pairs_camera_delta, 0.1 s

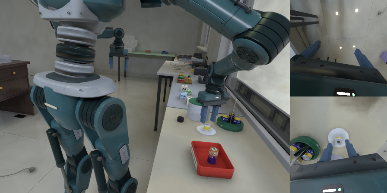R 264 96 725, -6 94 33, -94 6 -34, 42. L -170 -182 1104, -6 94 33, -85 -22 48, 110. Base. Camera 369, 6 -94 -33

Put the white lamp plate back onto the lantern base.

R: position x=+0 y=+18 z=+7 rotation rx=+0.0 ry=+0.0 rz=+0.1 | L: position x=+0 y=+0 z=+0
